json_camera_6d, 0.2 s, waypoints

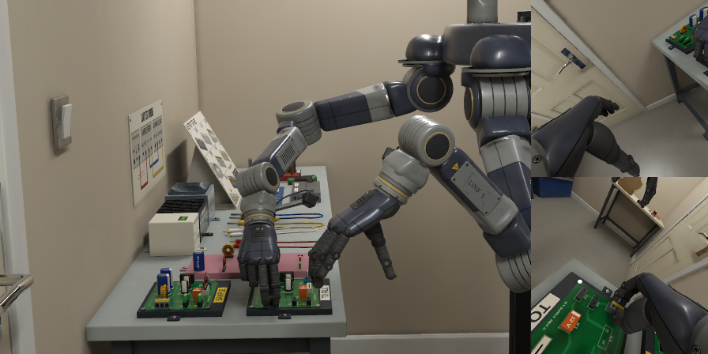R 9 230 1695, 7 99 15, -3 15 -99, 11, tips 16 33 124, 25 59 125, 6 59 125, -10 43 56, -22 42 51. L 137 152 1379, 4 99 17, 99 -6 12, 96, tips 15 12 123, 21 -106 124, 4 -106 125, -13 -107 122, -28 -104 102. Base. Camera 1339, -3 -99 -17
{"right": {"position": [0.009, 0.230, 1.695], "rotation": [0.997, -0.060, -0.044, -0.034, 0.152, -0.988], "gripper": 0.011, "thumb": [0.016, 0.033, 0.124], "index": [0.025, 0.059, 0.125], "middle": [0.006, 0.059, 0.125], "ring": [-0.010, 0.043, 0.056], "little": [-0.022, 0.042, 0.051]}, "left": {"position": [0.137, 0.152, 1.379], "rotation": [-0.126, -0.161, 0.979, 0.991, -0.056, 0.118], "gripper": 0.096, "thumb": [0.015, 0.012, 0.123], "index": [0.021, -0.106, 0.124], "middle": [0.004, -0.106, 0.125], "ring": [-0.013, -0.107, 0.122], "little": [-0.028, -0.104, 0.102]}, "base": [0.000, 0.000, 0.000]}

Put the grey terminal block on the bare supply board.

{"right": {"position": [0.010, 0.231, 1.697], "rotation": [0.997, -0.061, -0.043, -0.033, 0.155, -0.987], "gripper": 0.017, "thumb": [0.016, 0.030, 0.124], "index": [0.025, 0.062, 0.125], "middle": [0.006, 0.063, 0.125], "ring": [-0.010, 0.043, 0.056], "little": [-0.021, 0.042, 0.051]}, "left": {"position": [0.137, 0.153, 1.379], "rotation": [-0.125, -0.160, 0.979, 0.992, -0.055, 0.118], "gripper": 0.096, "thumb": [0.015, 0.012, 0.123], "index": [0.021, -0.106, 0.124], "middle": [0.004, -0.106, 0.125], "ring": [-0.013, -0.107, 0.122], "little": [-0.028, -0.104, 0.102]}, "base": [0.000, 0.000, 0.000]}
